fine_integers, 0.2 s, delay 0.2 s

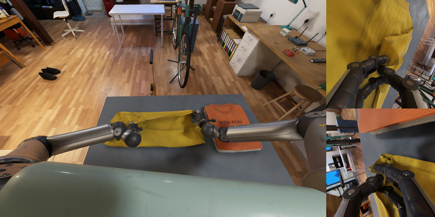R 579 -187 50, 81 11 -58, -57 -8 -82, 0, tips 0 -3 143, 23 -4 143, 0 14 148, -23 -4 143. L 432 233 55, 60 31 -74, 66 34 67, 0, tips 0 3 143, 23 4 143, 0 -14 149, -23 5 143. Base. Head 5 55. Camera 126 6 735, 57 5 -82, 9 -100 0
57916,-18739,4981,-17352,15119,-7847,0,0,-278,14347,2303,-402,14274,0,1401,14807,-2303,-359,14318,43217,23333,5542,13634,22455,8610,0,0,263,14340,2303,422,14298,0,-1382,14896,-2303,490,14301,0,0,0,878,9582

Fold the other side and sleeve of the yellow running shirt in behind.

57934,-18750,4975,-17348,15120,-7847,0,0,986,13632,2303,-435,14245,0,8,14284,-2303,-491,14285,43098,22316,6661,13786,20714,9631,0,0,-1034,13558,2303,472,14222,0,358,14261,-2303,609,14231,-2,9,-1,878,9581
